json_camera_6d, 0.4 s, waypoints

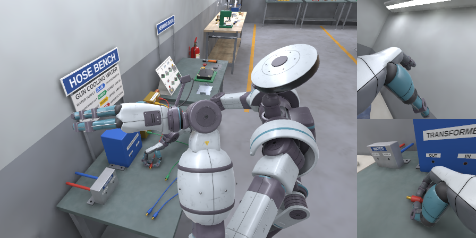R -180 314 1417, -6 99 -8, -99 -5 14, 5, tips 24 39 134, 27 74 136, 8 55 93. L -191 -6 555, -86 3 50, 50 -11 86, 119, tips 21 14 152, 30 -130 154, 6 -130 154. Base. Camera 1058, -4 -82 -57
{"right": {"position": [-0.180, 0.314, 1.417], "rotation": [-0.133, -0.092, -0.987, -0.989, -0.052, 0.138], "gripper": 0.005, "thumb": [0.024, 0.039, 0.134], "index": [0.027, 0.074, 0.136], "middle": [0.008, 0.055, 0.093]}, "left": {"position": [-0.191, -0.006, 0.555], "rotation": [-0.086, -0.993, -0.079, 0.498, -0.112, 0.860], "gripper": 0.119, "thumb": [0.021, 0.014, 0.152], "index": [0.030, -0.130, 0.154], "middle": [0.006, -0.130, 0.154]}, "base": [0.000, 0.000, 0.000]}

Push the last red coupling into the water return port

{"right": {"position": [-0.180, 0.315, 1.417], "rotation": [-0.132, -0.093, -0.987, -0.989, -0.052, 0.138], "gripper": 0.000, "thumb": [0.024, 0.044, 0.131], "index": [0.028, 0.068, 0.133], "middle": [0.009, 0.055, 0.088]}, "left": {"position": [-0.192, -0.006, 0.555], "rotation": [-0.086, -0.993, -0.079, 0.498, -0.112, 0.860], "gripper": 0.119, "thumb": [0.021, 0.013, 0.152], "index": [0.030, -0.130, 0.154], "middle": [0.006, -0.130, 0.154]}, "base": [0.000, 0.000, 0.000]}
